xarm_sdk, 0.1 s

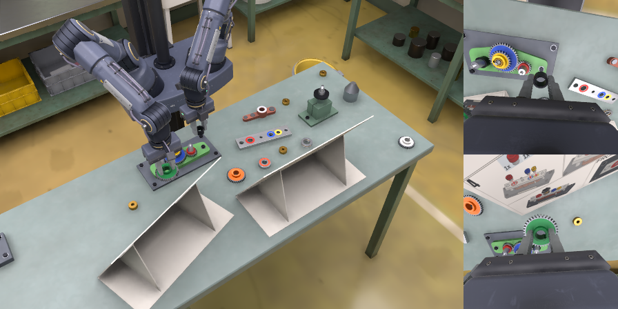R 496 -260 994, 0 0 -100, 0 -100 0, 31. L 381 -73 967, 0 0 -100, -6 100 0, 29. Base. Camera 1388 -550 2091, -56 34 -75, 54 84 -3
right.set_servo_cartesian([496.0, -259.8, 993.7, -179.9, 0.2, 0.1])
right.set_gripper_position(242)
left.set_servo_cartesian([381.5, -73.3, 967.5, 179.8, -0.1, -176.7])
left.set_gripper_position(223)
base.move(0.0, 0.0, 0.0)

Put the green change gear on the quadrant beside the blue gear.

right.set_servo_cartesian([496.0, -259.9, 994.7, -179.9, 0.2, 0.1])
right.set_gripper_position(0)
left.set_servo_cartesian([386.8, -104.9, 969.7, 179.9, -0.1, -176.7])
left.set_gripper_position(1)
base.move(0.0, -0.1, 0.0)
